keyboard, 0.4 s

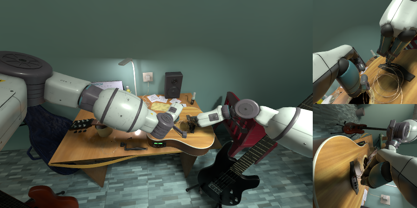R 219 495 446, -24 71 67, -94 0 -34, 0, tips 21 50 154, 27 63 155, 9 56 78. L 127 505 485, 21 87 45, -36 50 -79, 4, tips 24 -41 133, 27 -76 135, 9 -55 92. Base. Head -6 40. Camera 634, 0 64 76, 100 0 0

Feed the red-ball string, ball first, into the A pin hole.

R> d1 f5 w1 L> x1
